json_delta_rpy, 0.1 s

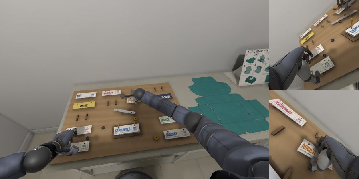R 635 -82 872, 0 0 -100, 100 -1 0, 26, tips 16 18 107, 16 75 107, 6 44 70, -10 40 62, -22 39 56. L 349 275 943, 0 -1 -100, -100 0 0, 37, tips 15 -11 113, 15 -82 114, 6 -43 74, -10 -40 66, -22 -39 59. Base. Camera 129 -10 1550, 67 -9 -73, -13 -99 0

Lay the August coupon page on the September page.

{"right": {"position": {"x": -0.2, "y": 0.1, "z": 5.6}, "grip": 0.25}}
